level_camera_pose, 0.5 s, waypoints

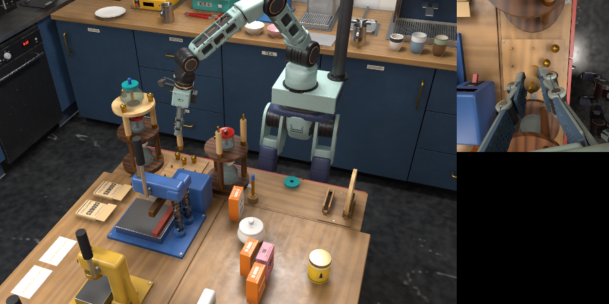R -212 976 1448, -18 98 1, 10 1 100, 20. Base. Camera 1172, -2 60 80, 100 3 0
R447744612482598501510501600020 B500500500

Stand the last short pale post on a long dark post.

R476724607482598502510500600010
